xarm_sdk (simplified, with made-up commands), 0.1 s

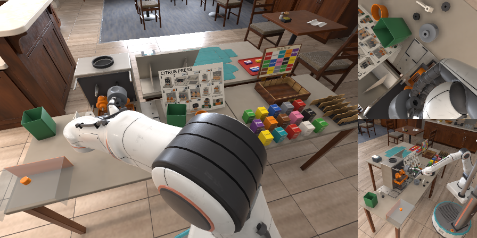R 442 629 321, 83 55 0, 14 -21 -97, 19, tips 21 47 177, 34 89 178, 8 86 177, -15 61 79, -31 59 72. Base. Camera 15 187 827, 63 23 -74, 34 -94 0
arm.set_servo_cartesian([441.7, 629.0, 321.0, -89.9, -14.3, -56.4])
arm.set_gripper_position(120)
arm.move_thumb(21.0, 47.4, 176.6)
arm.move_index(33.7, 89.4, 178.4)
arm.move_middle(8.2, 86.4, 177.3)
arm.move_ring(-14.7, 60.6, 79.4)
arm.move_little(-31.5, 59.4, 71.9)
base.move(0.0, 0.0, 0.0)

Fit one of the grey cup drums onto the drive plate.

arm.set_servo_cartesian([453.7, 636.9, 322.7, -89.8, -13.9, -56.2])
arm.set_gripper_position(26)
arm.move_thumb(24.9, 77.5, 165.6)
arm.move_index(31.1, 71.7, 172.4)
arm.move_middle(8.1, 74.6, 172.3)
arm.move_ring(-14.3, 60.3, 79.1)
arm.move_little(-30.8, 59.4, 71.7)
base.move(0.0, -0.1, 0.0)
